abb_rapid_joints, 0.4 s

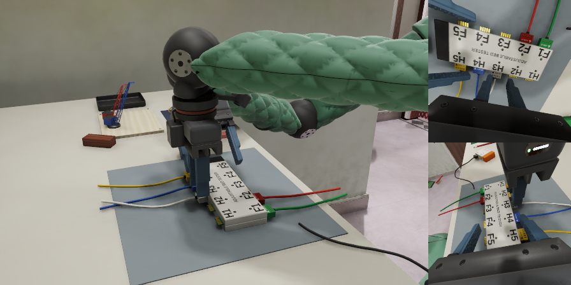R joints 46 31 -22 88 -95 88 -48, 900 -223 43, 14 76 -64, 98 -19 0, 84. L joints 88 0 -87 52 -94 92 -139, 961 -162 42, -1 0 -100, 19 98 0, 30. Torso joints 516. Camera 1218 360 362, -44 -81 -39, -87 49 -2
T_ROB_R: MoveAbsJ [45.8,30.8,-22.0,87.5,-95.1,88.5,-48.3], vmax, fine, tool0;
T_ROB_R: g_MoveTo 84.5;
T_ROB_L: MoveAbsJ [88.4,0.3,-86.5,52.0,-93.6,91.5,-139.4], vmax, fine, tool0;
T_ROB_L: g_MoveTo 30.5;
Set_torso [515.5];

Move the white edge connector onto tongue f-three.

T_ROB_L: MoveAbsJ [88.3,-0.3,-86.6,51.6,-93.7,91.4,-139.3], vmax, fine, tool0;
